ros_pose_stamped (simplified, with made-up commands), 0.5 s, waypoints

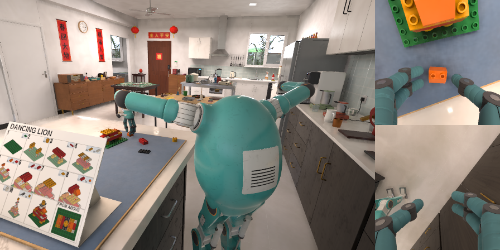R 362 -661 120, -1 -1 -100, -4 -100 1, 45, tips 0 -32 146, 12 30 146, -12 31 147. L 544 441 45, -1 0 -100, 91 41 -1, 44, tips 0 31 145, 12 -30 147, -12 -30 147. Base. Camera -742 542 502, 88 -36 -31, -36 -93 4
right_pose: {position: {x: 0.3625, y: -0.6608, z: 0.1205}, orientation: {x: 1.000, y: -0.022, z: -0.007, w: 0.004}}
right_gripper: {position: 0.0452}
right_thumb: {thumb_x: 0.0000, thumb_y: -0.0315, thumb_z: 0.1455}
right_index: {index_x: 0.0115, index_y: 0.0305, index_z: 0.1465}
right_middle: {middle_x: -0.0115, middle_y: 0.0311, middle_z: 0.1469}
left_pose: {position: {x: 0.5435, y: 0.4410, z: 0.0447}, orientation: {x: -0.543, y: -0.839, z: 0.001, w: 0.004}}
left_gripper: {position: 0.0441}
left_thumb: {thumb_x: 0.0000, thumb_y: 0.0311, thumb_z: 0.1452}
left_index: {index_x: 0.0115, index_y: -0.0304, index_z: 0.1468}
left_middle: {middle_x: -0.0115, middle_y: -0.0298, middle_z: 0.1466}
base: {forward: 0.0000, left: 0.0000, turn_left: 0.000}

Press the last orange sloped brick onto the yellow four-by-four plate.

right_gripper: {position: 0.0449}
right_thumb: {thumb_x: 0.0000, thumb_y: -0.0315, thumb_z: 0.1456}
right_index: {index_x: 0.0115, index_y: 0.0301, index_z: 0.1464}
right_middle: {middle_x: -0.0115, middle_y: 0.0314, middle_z: 0.1467}
left_pose: {position: {x: 0.5436, y: 0.4404, z: 0.0311}, orientation: {x: -0.543, y: -0.839, z: 0.001, w: 0.004}}
left_gripper: {position: 0.0298}
left_thumb: {thumb_x: 0.0000, thumb_y: 0.0240, thumb_z: 0.1452}
left_index: {index_x: 0.0115, index_y: -0.0220, index_z: 0.1467}
left_middle: {middle_x: -0.0115, middle_y: -0.0215, middle_z: 0.1466}
base: {forward: -0.0001, left: 0.0001, turn_left: 0.000}
